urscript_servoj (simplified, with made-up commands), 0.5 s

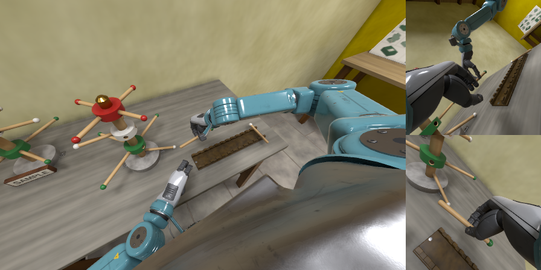R joints 64 61 -79 130 34 -68 70, 438 -208 124, -2 5 -100, 99 11 -2, 8, tips 15 36 124, 21 58 125, 4 59 125. L joints 26 28 -81 121 -46 -37 66, 324 -92 111, 47 -52 -71, -43 56 -70, 20, tips 15 -29 124, 21 -64 126, 4 -64 125. Torso joints 300. Base. Head -32 53. Camera 134 -39 587, 51 -32 -80, -53 -85 0
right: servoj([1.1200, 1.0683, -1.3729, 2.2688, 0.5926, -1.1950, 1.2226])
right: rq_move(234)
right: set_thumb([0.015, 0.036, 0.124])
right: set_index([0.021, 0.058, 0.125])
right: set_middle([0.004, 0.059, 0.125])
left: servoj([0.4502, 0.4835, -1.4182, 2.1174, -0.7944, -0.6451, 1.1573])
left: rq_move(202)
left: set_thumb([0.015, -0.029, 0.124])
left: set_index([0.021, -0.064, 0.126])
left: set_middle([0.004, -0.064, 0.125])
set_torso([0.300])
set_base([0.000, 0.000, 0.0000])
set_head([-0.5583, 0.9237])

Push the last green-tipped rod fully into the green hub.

right: servoj([1.1000, 0.7029, -1.4010, 2.2611, 0.3984, -1.7467, 1.6713])
right: rq_move(255)
right: set_thumb([0.016, 0.045, 0.121])
right: set_index([0.021, 0.052, 0.123])
right: set_middle([0.004, 0.056, 0.124])
left: servoj([0.4498, 0.4837, -1.4178, 2.1168, -0.7953, -0.6437, 1.1585])
left: rq_move(203)
left: set_index([0.021, -0.064, 0.125])
